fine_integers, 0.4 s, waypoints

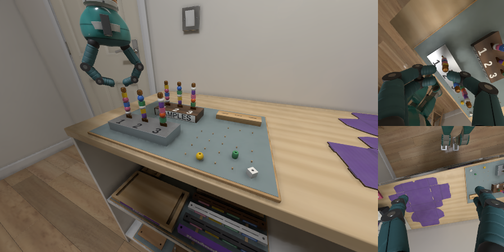R 370 -172 388, 0 0 -100, 0 100 0, 126, tips 0 -75 146, 12 74 147, -12 74 147. L 352 384 126, -4 2 -100, 89 -46 -4, 17, tips 0 19 132, 12 -16 131, -12 -15 131. Base. Head 34 29. Camera 178 51 191, 73 49 -48, 56 -83 0
37027,-17184,38807,-22,-31388,-2,12610,0,-7491,14557,1152,7366,14673,-1151,7366,14673,35244,38395,12614,-26499,-16194,334,1748,0,1900,13183,1152,-1577,13063,-1151,-1538,13056,0,0,0,5928,5037

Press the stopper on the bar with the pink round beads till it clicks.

37072,-17133,38757,-13,-31411,-10,12610,0,-7487,14560,1152,7360,14675,-1151,7360,14675,34769,39046,12434,-26503,-16187,462,1621,0,1735,13028,1152,-1516,13054,-1152,-1476,13046,-1,2,1,5927,5030
